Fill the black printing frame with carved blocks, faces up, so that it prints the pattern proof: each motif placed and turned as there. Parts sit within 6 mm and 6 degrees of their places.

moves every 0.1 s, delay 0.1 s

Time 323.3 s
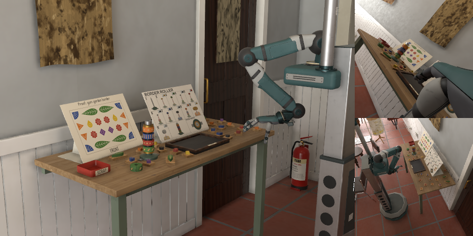C513 R591644775453588503413453517096t515488623i521606624m504606625e579548781

hold
Rm500498500
Ri498500500m500481499
Ri496500500m500456485
Ri495500500m501445462
Rm502459456
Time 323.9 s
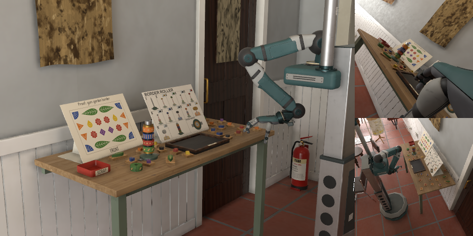C513 R591644775453588503413453517080t515488623i518606624m504561609e579548781

Ri498500500m502482469
Rm501496487
Rm500499494
Rt500501500i499499500m500500495
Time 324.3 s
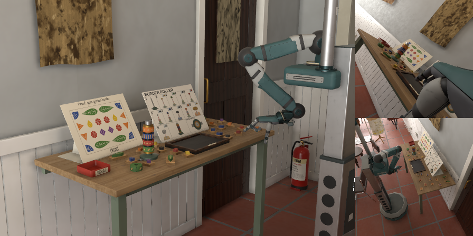C513 R591644775453588503413453517072t515488623i516605624m506544579e579548781

R492500506501502499500t500511501i499489501
R481501517501504497500t500514501
R474500524502506495500t500515501i500486501
R473499528502506495500t500513500i501487500
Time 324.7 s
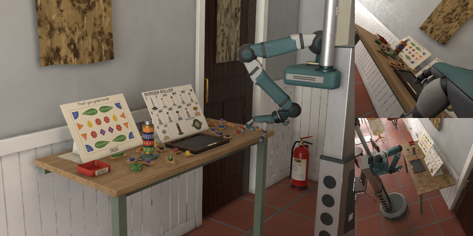C513 R584644781457590507413456521052t515501624i515593625m506544574e579540786

R474497529502506495500t500502500i501497500
R476495531501506495500t500513500i500488500m500500498
R479493533501507495500t500505500i500496500m500499500
R480492534501506495500t501514499i501485499m500500499
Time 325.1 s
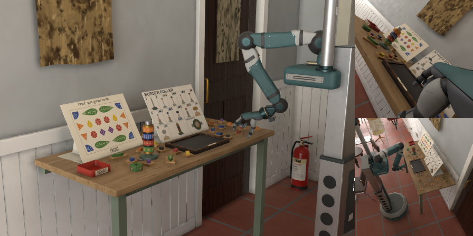C513 R574643795464593513412462529034t515513625i515580626m506544573e581526796

R482490535501506495500t500499500i500499500m500500501
R484489536501506495500t500498500i500503500
R486487537501506495500i499506500
R488485538500506495500
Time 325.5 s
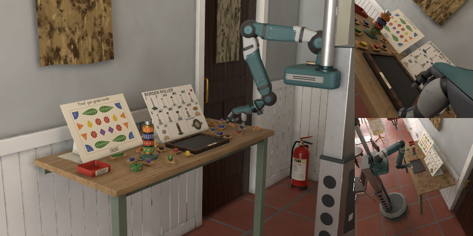C513 R567638810473595517412468536034t515513624i515580625m506544574e586512805

R491483538500506494500
R493481539500506494500
R496480539500506495500
R499479539500506495500
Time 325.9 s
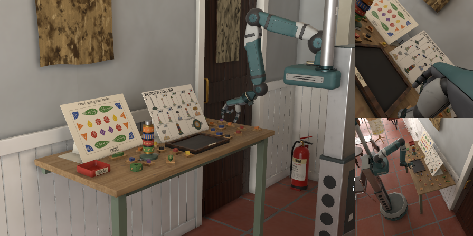C513 R564630827482597518414476544035t515512624i515581625m506544574e594498811

R501477539500506495500
R503475539500506495500
R506474538500506495500
R508473538499506495500
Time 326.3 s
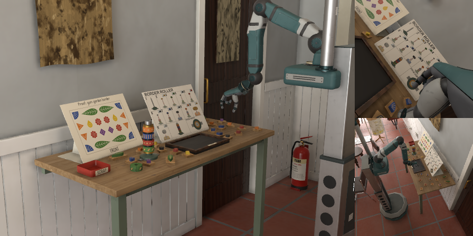C513 R565620843491598519416482552035t515512624i515581625m506544574e604485815

R511471537499506495500
R514470536499505495500
R516469534499505495500
R518468533498506495500
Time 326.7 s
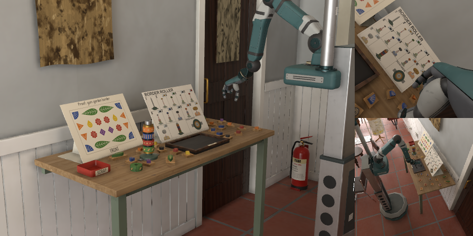C513 R571607858500598517420489559035t515512624i515581625m506544574e616474816

R521467531498506495500
R523466530498505495500
R526465528498505495500
R528464525498506496500
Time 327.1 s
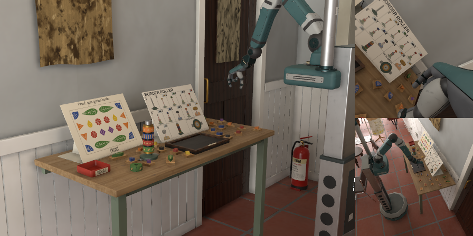C513 R581592871508599514425497566035t515512624i515581625m506544574e628464813

R521473518499504497500
R510488509
hold
hold
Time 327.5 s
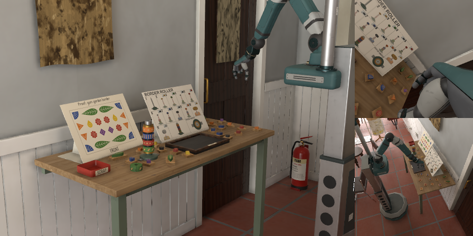C513 R587585875511599512427499568035t515512624i515581625m506544574e633460810

R501501500
hold
hold
hold
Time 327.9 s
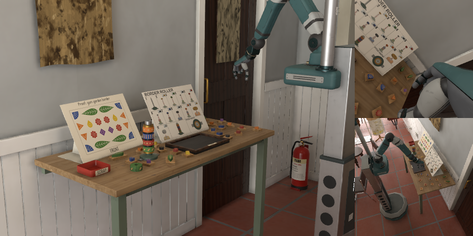C513 R587585875511599512427499568035t515512624i515581625m506544574e633460811

R501501500
R501500500
hold
hold
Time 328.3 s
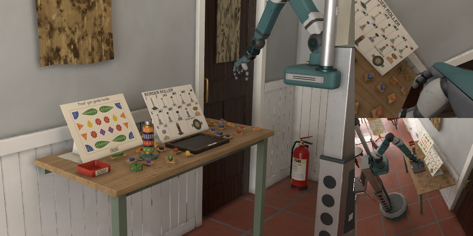C513 R587585875511599512427500568035t515512624i515581625m506544574e633460811

R500501500
R500503500e500503500
R500508500e500508500
R500513500e500514500
R500518500e500518500
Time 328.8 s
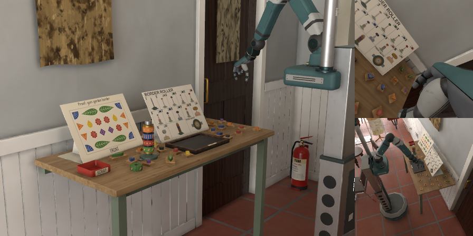C513 R587588875511599512427500568035t515512624i515581625m506544574e633463811

R500523500e499522502
R500526500e498523503
R500523500e499522501
R500521500e500521500
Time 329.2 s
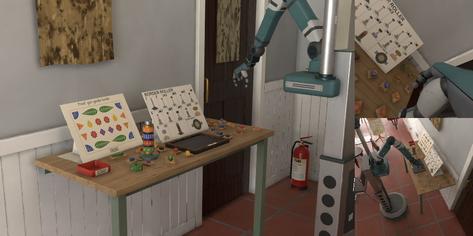C513 R587597875511599512427500568035t515512624i515581625m506544574e632471812

R500520500e500521500
R500521500e500521500
R500521500e500521500
R500520500e501520499
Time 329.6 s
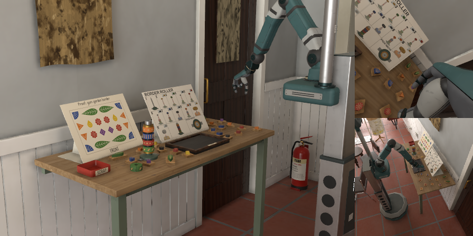C513 R587607875511599512427500568035t515512624i515581625m506544574e632483812

R500519500e501520499
R500520500e500520500
R500521500e500520501
R500521500e500520500
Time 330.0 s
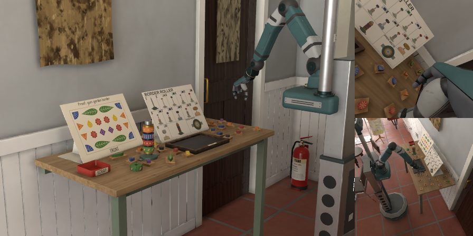C513 R587616875511599512427499568035t515512624i515581625m506544574e632492812

R500520500e501520499
R500519500e501520499
R500520500e500520500
R500520500e500520500
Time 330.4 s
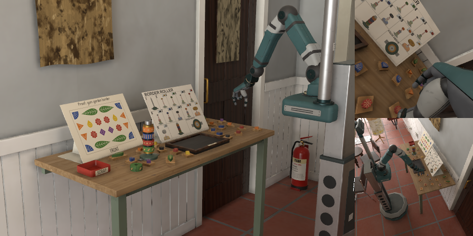C513 R587625875511599512427500568035t515512624i515581625m506544574e632501812

R500520500e500520500
R501518500e501519499
R501514500e503517497
R500508500e502511497
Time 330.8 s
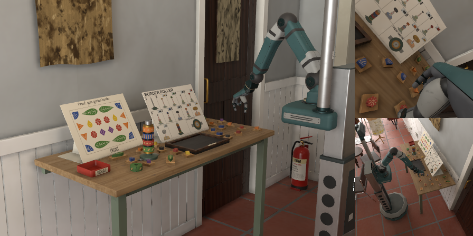C513 R587633875511599512427500568035t515512624i515581625m506544574e633507811

Re501504499
R500501500
hold
hold
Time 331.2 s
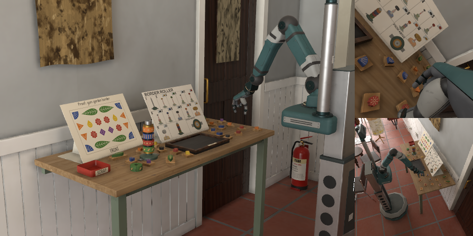C513 R587635875511599512427499568035t515512624i515581625m506544574e633510811

hold
R495503506
R490507514
R484512522
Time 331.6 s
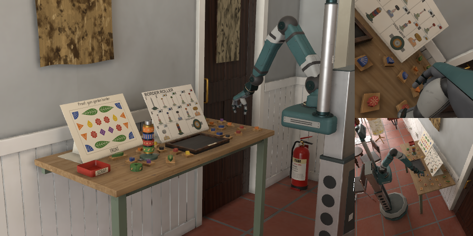C513 R586636877511599512427499568035t515512624i515581625m506544574e632512813

R479515529
R474517536
R471519539
R472519537
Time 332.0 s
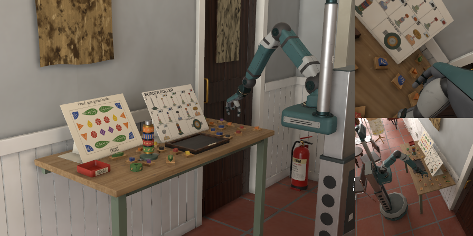C513 R576642891511599512427500568035t515512624i515581625m506544574e624524823

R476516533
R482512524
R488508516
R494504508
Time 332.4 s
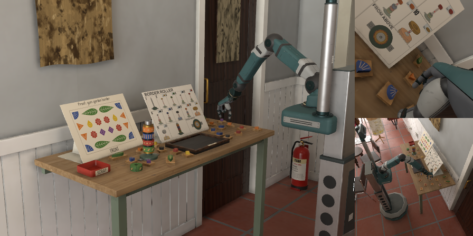C513 R567649903511599511427500568035t515512624i515581625m506544574e620533829

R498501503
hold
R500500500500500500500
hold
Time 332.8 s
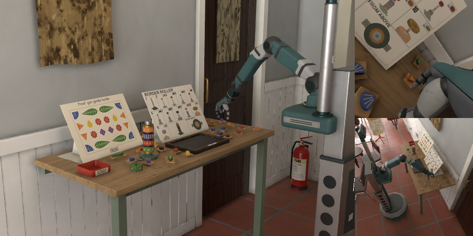C513 R566650905511599512427500568035t515512624i515581625m506544574e620536830

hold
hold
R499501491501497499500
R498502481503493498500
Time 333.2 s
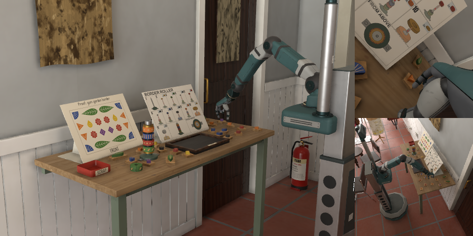C513 R566650905511599512427500568035t515512624i515581625m506544574e619535829

R498504470505489497500
R497506461507485495500
R498508459507484495500
R499510463506486496500
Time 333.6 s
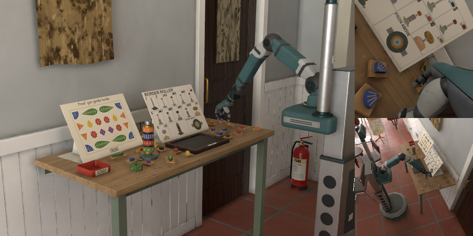C513 R564652891514596523415499553035t515512624i515581625m506544574e617530824

R500515476504491497500
R499519489
R499519496500499500500
R499517499
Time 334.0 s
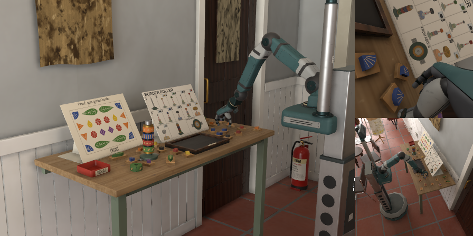C513 R564657883514595530410500543035t515512624i515581625m506544574e615532823

R499513500
R500510500
R500508499
R500506500
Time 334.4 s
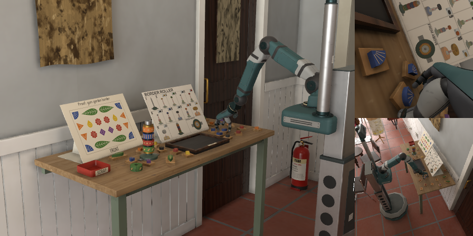C513 R564664882514595530410500543035t515512624i515581625m506544574e613537825

R500503500
hold
R500503500
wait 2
R500502496t499500500
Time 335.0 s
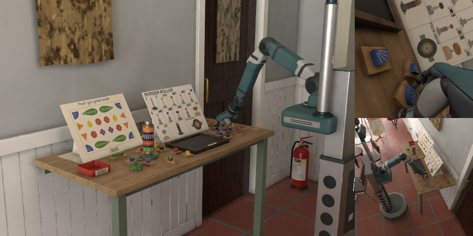C513 R564664882514595529410500543035t515513624i515581625m506544574e613537825

R500501492500499500500
R500501491
R500502492500499500500
Rt501499501i501500501
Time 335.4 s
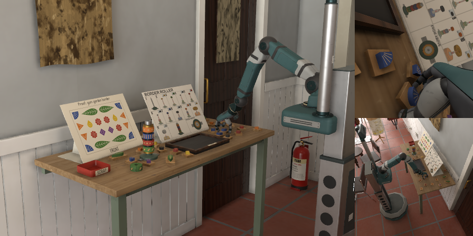C513 R564665880514595530409500542035t514513624i515582625m506544574e613536824

hold
R501502499t502499501
Rt503499500i501500500
Rt502504500i501495500
hold
Ri500495500
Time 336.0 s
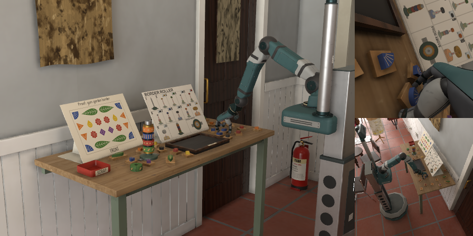C513 R564664879513594530409500542033t514514625i515580626m506544574e613536824

Rt501505500i500495500
Ri500494500
Ri500494500
Rt502505500i501493500
Rt502505499i501493499
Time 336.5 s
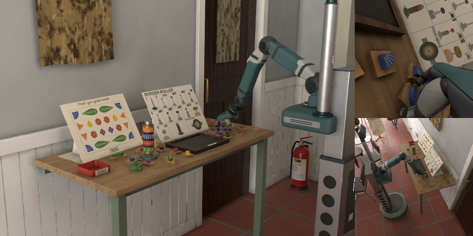C513 R564664879513594530409500542028t514517625i514576626m506544574e612536824

Rt502506499i501492499
Rt501501499i500497499
Rt501505499i501494499m500500499
Rt501507499i501492499m500500497
hold
R501502500497504501500m500500497
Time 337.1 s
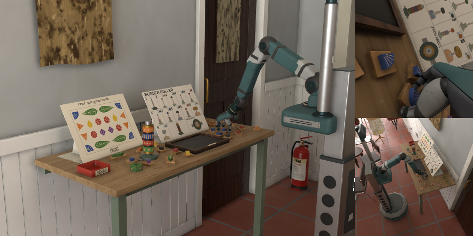C513 R564664879513594530409500542025t514519624i515574625m506544573e612536824

R501502501494508503500m500500497
R501502502490513505500
R502502503487518507500m500500497
R503502503486522510500
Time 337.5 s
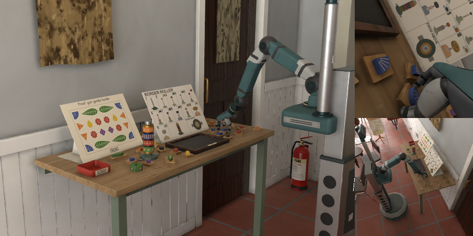C513 R564664879511598518416499555024t514519624i515573625m506544569e613536825

R504502503486525511500m500500497
R504502503488524512500
R503502503490521511500
R503502502493516509500m500501499
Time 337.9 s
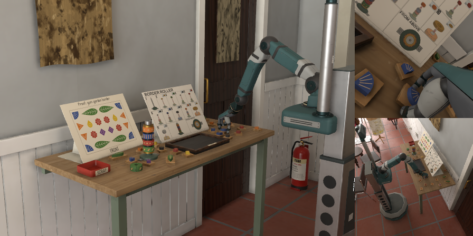C513 R564664879496600498440499580024t514519624i515573625m506544566e615536826

R503502501495511506500
R502502500497506503500
hold
hold
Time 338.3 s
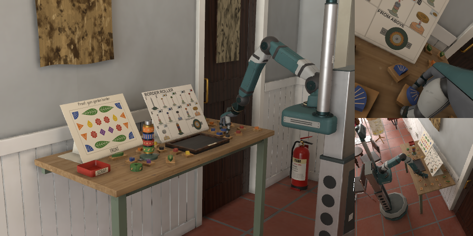C513 R565664880488599493452500588025t514519624i515573625m506545565e615536826

R500500500
hold
hold
hold
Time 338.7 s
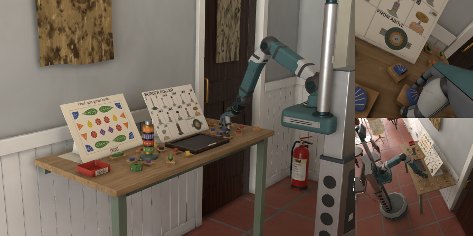C513 R565664880488599493452500588025t514519624i515573625m506545565e615536826

Ri501494499
Rt500502500i500497500
Rt500499500i500501500
Rt500497500i500503500
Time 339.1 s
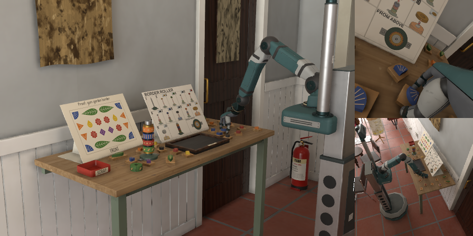C513 R565664880488599493452500588026t514518624i515574626m506545565e615536826

Rt500495500i500505500
Rt500493500i500508500m500499504
Rt501496500i500508500m500500506
Ri500506499m500500506
Ri500501500m500500505
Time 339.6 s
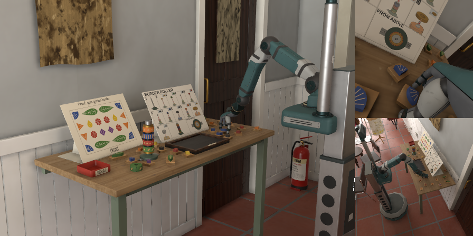C513 R565664880488599493452500588035t514512624i515581626m506544568e615536826

R500495500i500499500
R501487500i500498500m500499502
R502477501500501500500
R504470503500502501500m500500501
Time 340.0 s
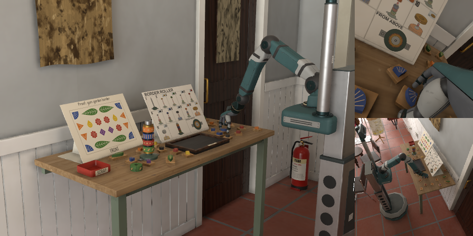C513 R565661880488599493452500588036t515512624i515582625m506543573e617532825

R509477505500503501500
R512489507499504501500
R509497506499504501500
hold
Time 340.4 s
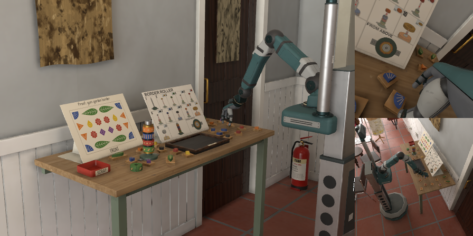C513 R569653882486599493457500590035t515512624i515581625m506544574e621527823

hold
hold
hold
hold
R500500501
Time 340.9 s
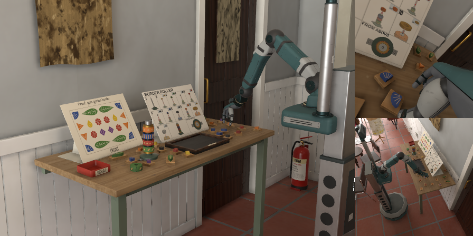C513 R569652882485599493458500591036t515512624i515581625m506544574e621527823

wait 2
R495504496500498500500t500503500i500496500
R491508493500497500500t500510500i500495500
R492512493t500510500i500495500
R495513495500498500500t500504500i500495500
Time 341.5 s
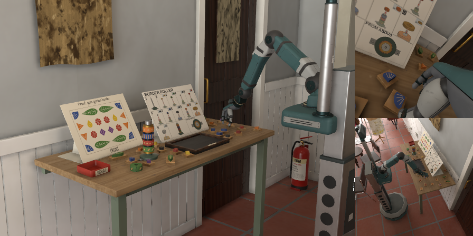C513 R567654881486599493456500590031t515515624i515578625m506544574e619528823

R498512497t500503500i500495500
R499510499t500498500i500498500
R499508500t500503500i500497500m500500499
R500506500t500502500m500500501
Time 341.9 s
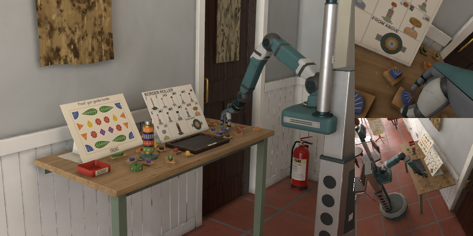C513 R566660880486599493454500589023t515520624i515573625m506544574e617533825

R501504500t500503500i500497500m500500499
Rt500499500i500501500m500500501
R500500500t499500500i500500501
Rt500499500i500500501
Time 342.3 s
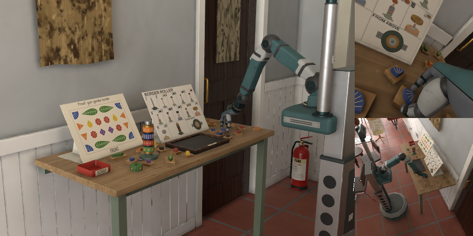C513 R566661880486599493454500589021t515522624i515572625m506543574e616533826

Rt500501500i500499500
hold
Rt500505500i500492499
Ri500494500
Rt500504500i500495500
Rt500504500i500495500
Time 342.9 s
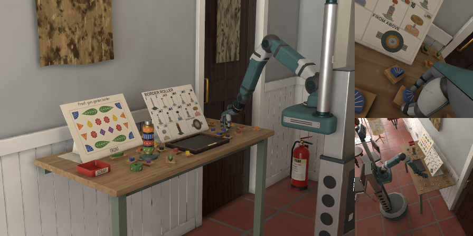C513 R566661880486599493454500589014t515525624i515567625m506543574e616533825

Rt500504500i500494500
Rt500504500i500494500
Rt500503499i500497499m500500499
Rt500504499i501496498m500500497
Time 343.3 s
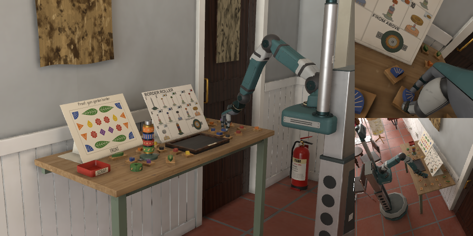C513 R566661880486599493454500589010t515528625i515563626m506543574e617533825

R500496500
R500487500m500500497
R494478497500499500500m500500497
R484472492500496500500
